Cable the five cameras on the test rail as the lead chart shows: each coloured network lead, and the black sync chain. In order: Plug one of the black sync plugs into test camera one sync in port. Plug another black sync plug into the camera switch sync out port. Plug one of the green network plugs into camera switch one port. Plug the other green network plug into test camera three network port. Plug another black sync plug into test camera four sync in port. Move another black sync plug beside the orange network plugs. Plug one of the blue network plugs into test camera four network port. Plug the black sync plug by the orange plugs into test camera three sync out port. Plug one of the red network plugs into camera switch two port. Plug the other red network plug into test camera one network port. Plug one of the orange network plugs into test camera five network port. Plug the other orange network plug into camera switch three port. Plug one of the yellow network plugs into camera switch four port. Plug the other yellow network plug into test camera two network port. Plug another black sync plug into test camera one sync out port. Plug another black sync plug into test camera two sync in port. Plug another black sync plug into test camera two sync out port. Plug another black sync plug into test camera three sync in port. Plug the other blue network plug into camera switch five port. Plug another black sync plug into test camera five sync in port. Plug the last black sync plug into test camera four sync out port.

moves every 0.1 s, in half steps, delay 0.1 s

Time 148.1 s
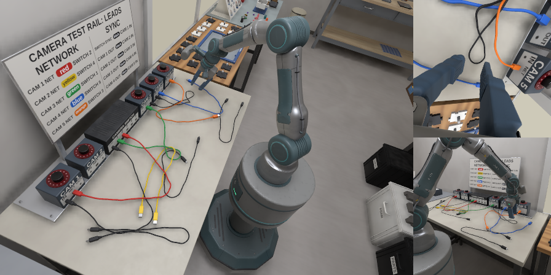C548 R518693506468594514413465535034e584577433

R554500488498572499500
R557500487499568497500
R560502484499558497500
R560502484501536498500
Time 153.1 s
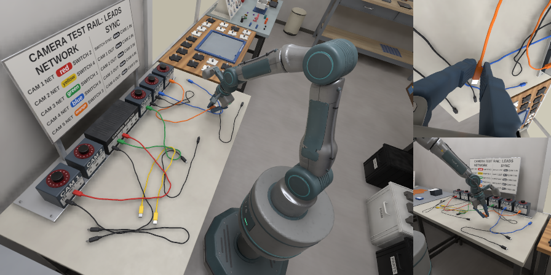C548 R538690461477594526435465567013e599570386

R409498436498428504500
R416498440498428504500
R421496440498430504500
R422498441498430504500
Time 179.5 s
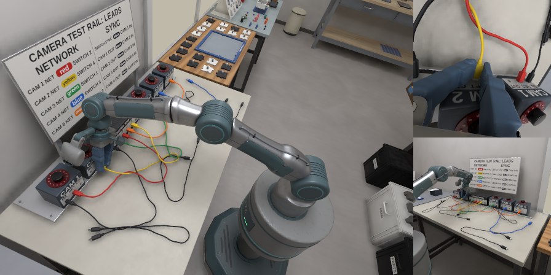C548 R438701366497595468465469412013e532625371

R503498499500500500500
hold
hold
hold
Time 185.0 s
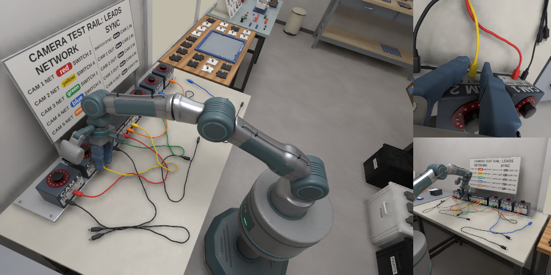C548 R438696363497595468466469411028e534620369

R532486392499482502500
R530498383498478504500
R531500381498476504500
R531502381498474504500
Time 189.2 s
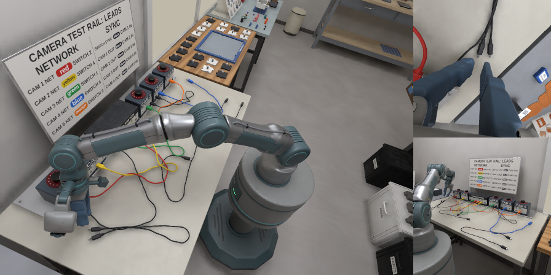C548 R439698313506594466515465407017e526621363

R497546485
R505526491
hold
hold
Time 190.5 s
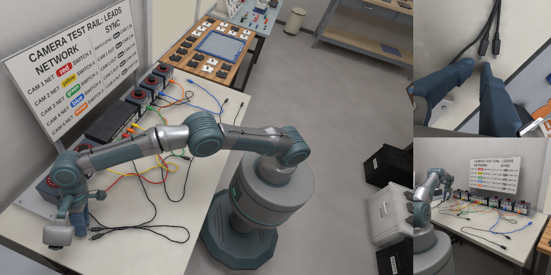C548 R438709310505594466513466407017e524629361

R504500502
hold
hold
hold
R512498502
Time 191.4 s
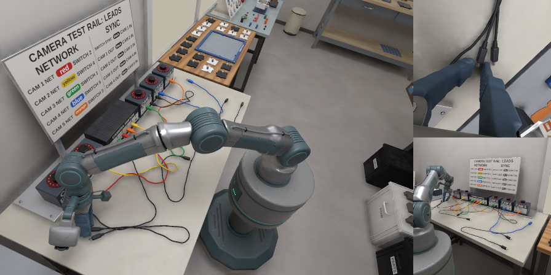C548 R442710310504594466513466407017e526623361

R529498504
R529498504
R528498503
R518500505
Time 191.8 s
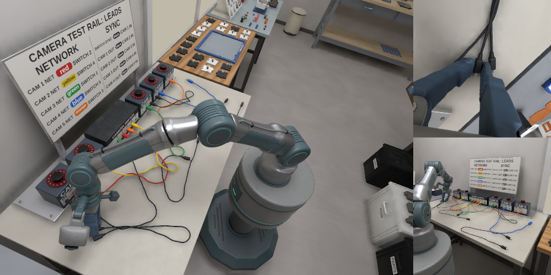C548 R447710311504594466512466407017e530616361

R509502505
hold
hold
R504502502500500500484
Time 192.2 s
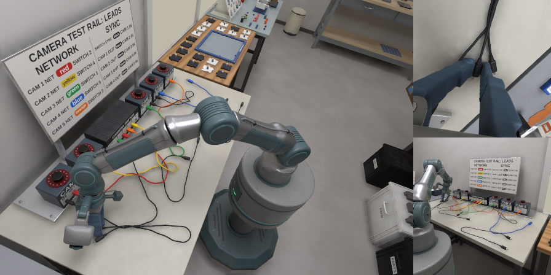C548 R449710311504594466512466407016e531614362

hold
hold
R502500501
hold
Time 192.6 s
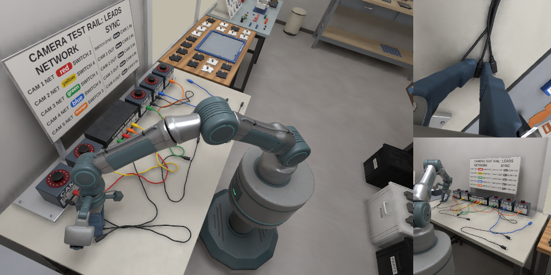C548 R449710311504594466512466407012e531614362

R500498500500500500500
hold
hold
hold
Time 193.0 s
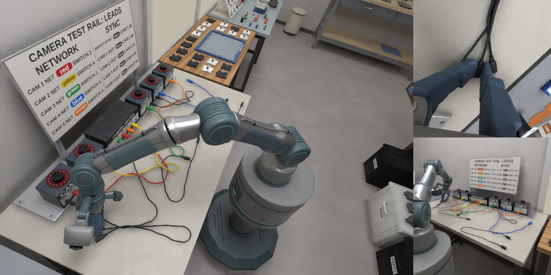C548 R449710311504594466512466407011e531614362

R503480504
R502458505
R499432511502504501500
R495420518504512502500
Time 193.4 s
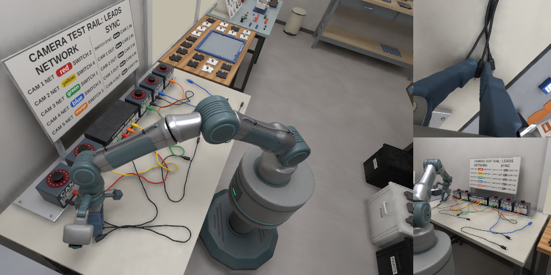C548 R449707311504594466512466407011e531612362

R485422546505526503500
R472434580508538506500
R461464604510544507500
R457496608511544506500
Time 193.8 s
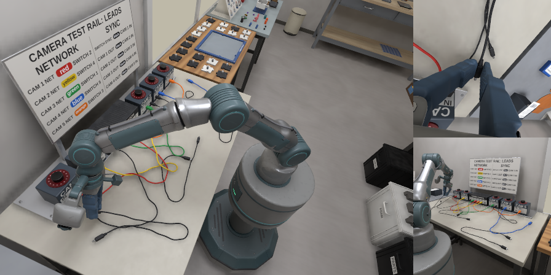C548 R445691321496595470496470405011e536603367

R456528592510534503500
R458546571508522502500
R467550541504512502500
R478542520
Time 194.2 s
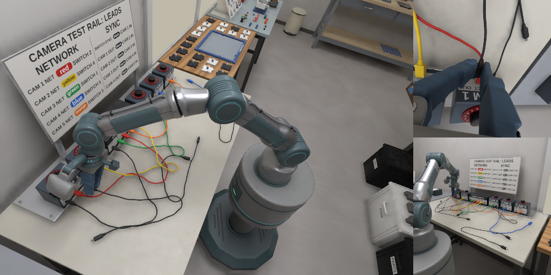C548 R436695341487597479472476407011e534605373

R492524507
hold
hold
hold
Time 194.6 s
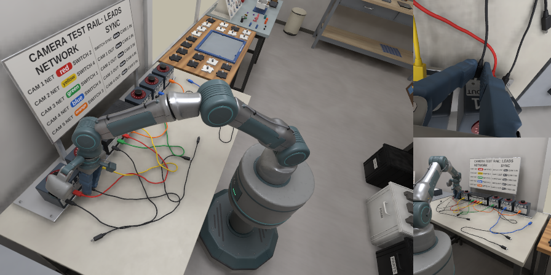C548 R433702343486597479470476408011e531609374

R499498502
R495498504
R493498505
R493498505
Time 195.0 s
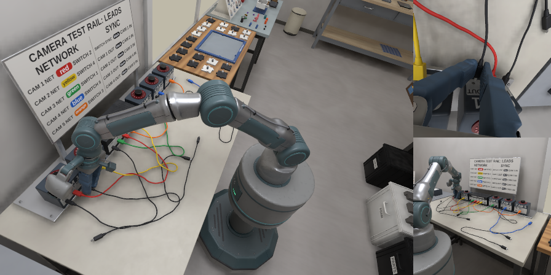C548 R432702344486597479470476408011e530609374

R494496503
R494496503
R494496503
R491498504500500500500
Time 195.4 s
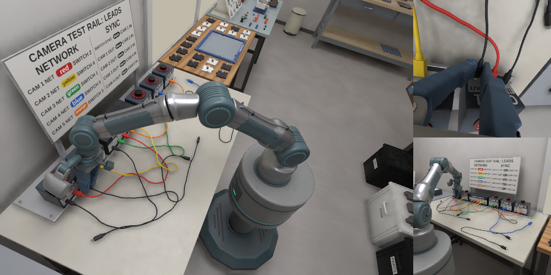C548 R431702345486597479470476408011e529611374

R491498504
R488498505
R486498504
R484498505
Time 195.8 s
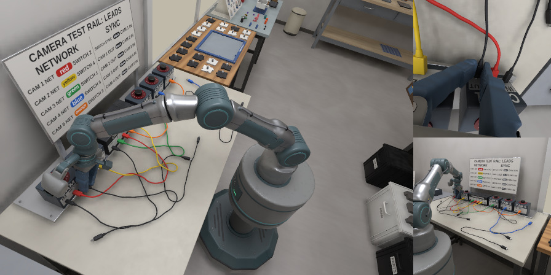C548 R430702345487597479470476408011e528613375

hold
hold
R496498503
R502498501501498503510
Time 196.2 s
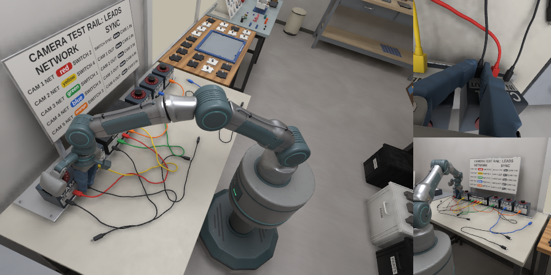C548 R429702345488597479469476408011e527614375

R504498500501498503504
hold
R508496502
R512496499
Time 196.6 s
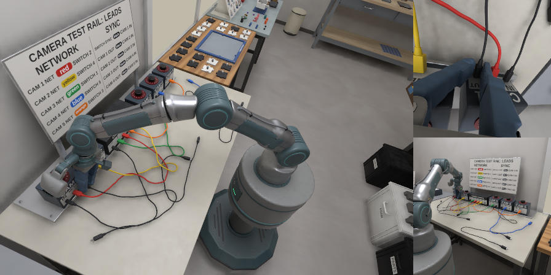C548 R429702345486597480470476408015e528613375

R512496499
hold
hold
R503498499500500500485
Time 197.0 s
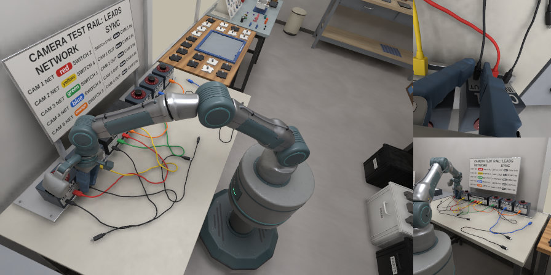C548 R430701345486597480470476408015e529611375

hold
hold
hold
hold
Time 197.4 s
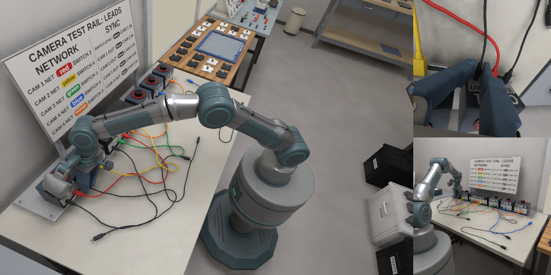C548 R430702345486597480470476408011e529611374

hold
R499496502499500502500
R494498503502500505500
R488498505503500508500
R486498506503500511500
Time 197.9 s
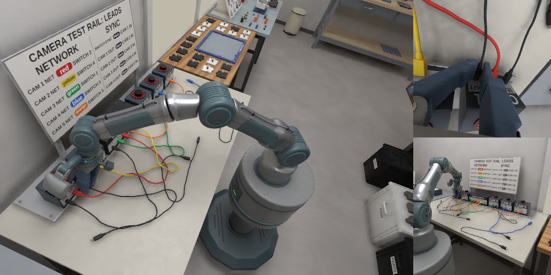C548 R430702345485597480470477407011e529611374

R487500507503500511500
R487500507503500511500
R487498507502500505500
R488498505498498499500
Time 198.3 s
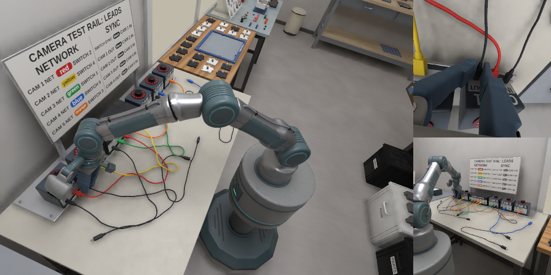C548 R430702345480596483471477407011e531609374

R488496505495498493500
R488496505494500490500
R490496506496500491500
R491496504497498494500
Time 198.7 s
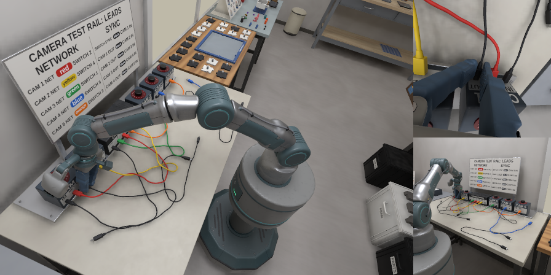C548 R430701345488597480469477408011e528613374

hold
R491498504501500507500
R490498506502500510500
hold
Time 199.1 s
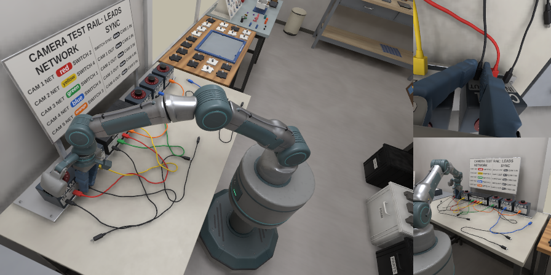C548 R430701345488597479469477408011e527614375

hold
R495498504
R499498502500500504510
R499498502500500504504
R499494502
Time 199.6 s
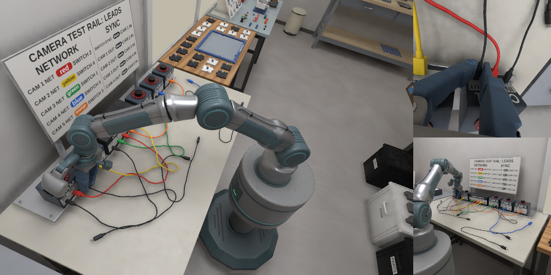C548 R430702345487597479469476408011e528612375

R501482503
R505468498500496500513
R521454477498486499500
R536452453497474501500
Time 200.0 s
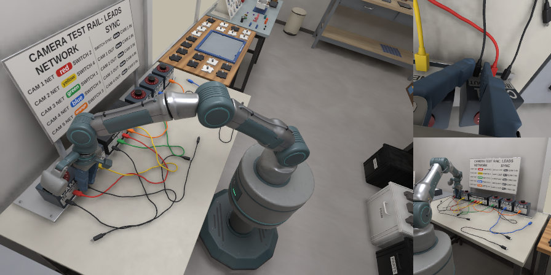C548 R430698345487597479470476408015e529611375

R546466434494454499500
R548486421492438498500
R545500420491430495500
R545502422492430494500
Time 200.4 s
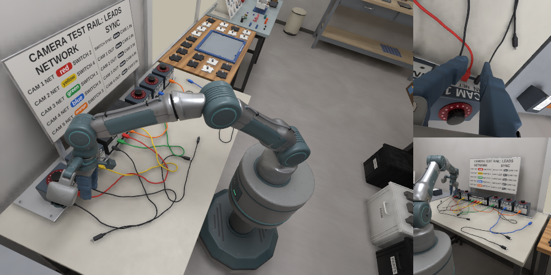C548 R438692331495596473501473404028e532608371

R546504425492434494500
R545506427492442494500
R536512440494462495500
R528518456497482496500
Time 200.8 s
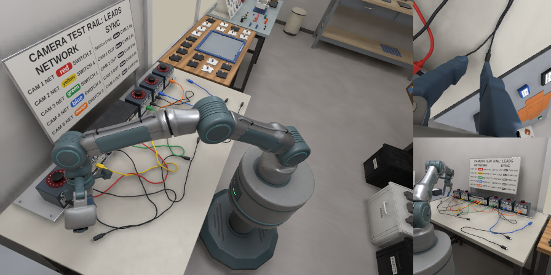C548 R447693314513594470545467417028e529617363

R516510479498494499500
R507502495498498499500
hold
hold
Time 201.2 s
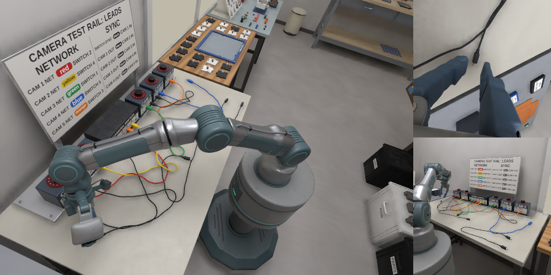C548 R451696308517594470552465422028e528620359

R509518500500502500488
R514542499503502499500
R515550497
R513544498
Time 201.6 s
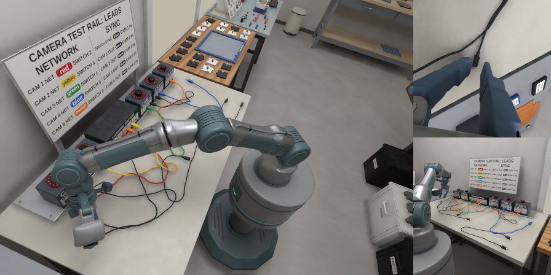C548 R452701308518594470551465421016e528620359

R510528498500502500500
R508514497
R505508498
R504506500
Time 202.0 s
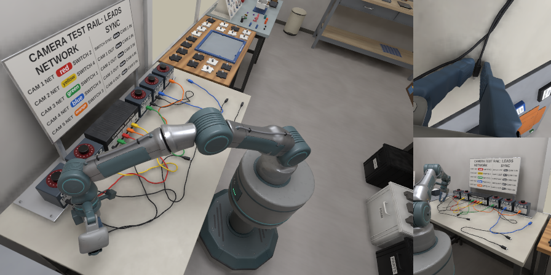C548 R454708307518594471550466421016e528621358

R502506501
R501506503
hold
R501500503500500500485
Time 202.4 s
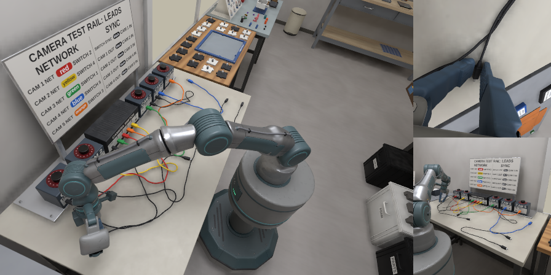C548 R454710306518594471550466421015e528622358

hold
hold
R504500502
hold
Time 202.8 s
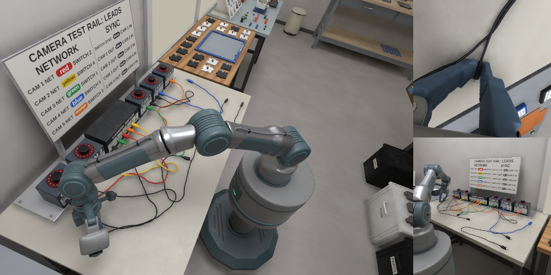C548 R454710307518594471550466420011e528622357

hold
R503480504
R502458505
R499430511503508504500
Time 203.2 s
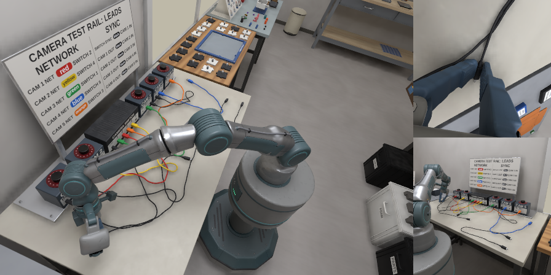C548 R454709307518594471550466420011e528621358

R497416523506518505500
R488418557514534507500
R480436594522550509500
R476464614527558509500
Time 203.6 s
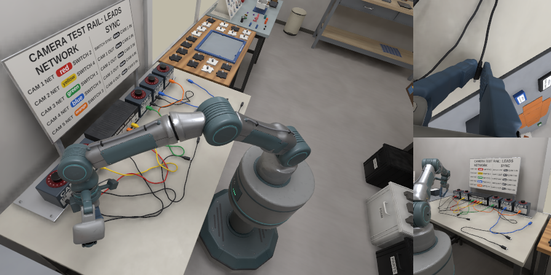C548 R452694313510596474539472412011e533610361

R477488621529562509500
R474502627533564506500
R474510627531560501500
R472530609525548500500
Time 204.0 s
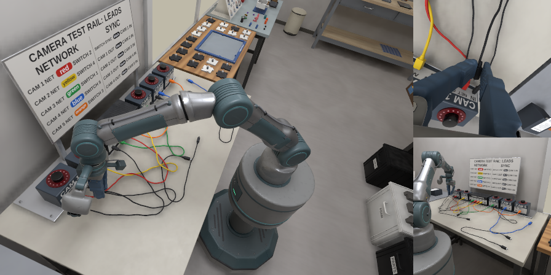C548 R447689338497600493496493400011e537601368

R470548583519534499500
R471554550512518499500
R478548525
R491528509
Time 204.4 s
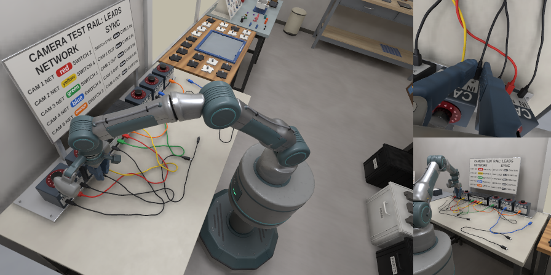C548 R440698356499600508469507405011e531609371

hold
hold
R502498501
hold
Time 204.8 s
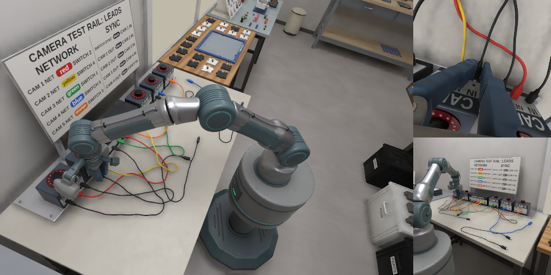C548 R439702357498600508469507405011e530611372

hold
R501496503
R497496501
R493498501498502499500
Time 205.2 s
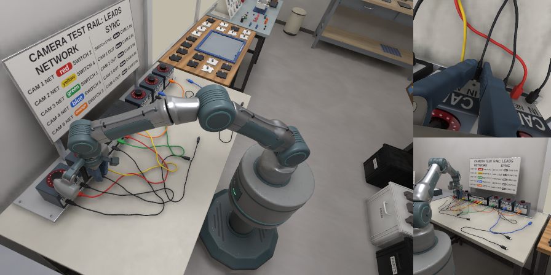C548 R438702358498600508469507405011e529611372

R492498503
R493496505
R495496504
R493498505
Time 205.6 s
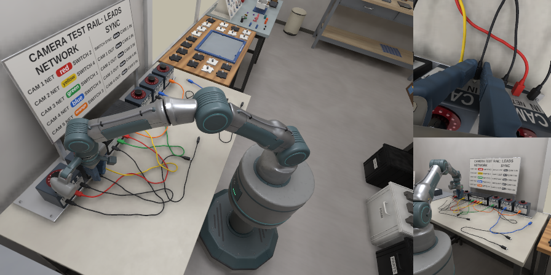C548 R437702358499600508468507405011e528614372

R491498504
R490498506
R488498505
R487498507
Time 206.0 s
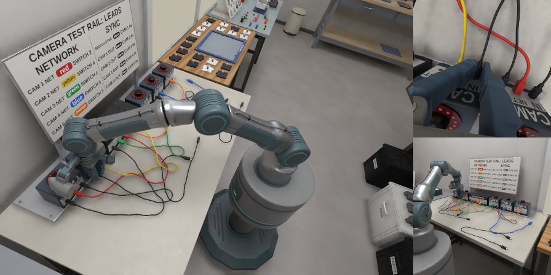C548 R435702358500600508468507406011e527616372

R485498508
R487498507
hold
hold
